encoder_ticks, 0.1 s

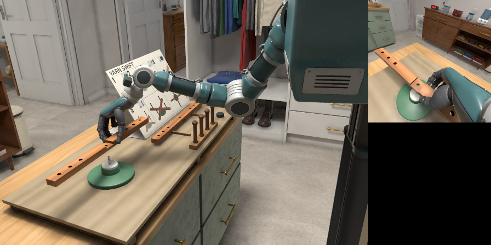R joints 27 20 -17 89 39 -72 21, 612 -103 158, -9 39 -92, 100 7 -6, 27, tips 23 26 126, 23 69 125, 3 67 126, -13 58 119, -21 38 54. Torso joints 683. Base. Camera 169 756 619, 22 -89 -40, -98 -22 -4
2361,2279,1856,3060,2489,1234,2285,27,23,26,126,23,69,125,3,67,126,-13,58,119,-21,38,54,683,0,0,2048

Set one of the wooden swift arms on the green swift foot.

2364,2275,1853,3054,2488,1237,2284,12,18,51,119,22,56,121,3,66,126,-12,49,115,-21,38,54,683,0,0,2048
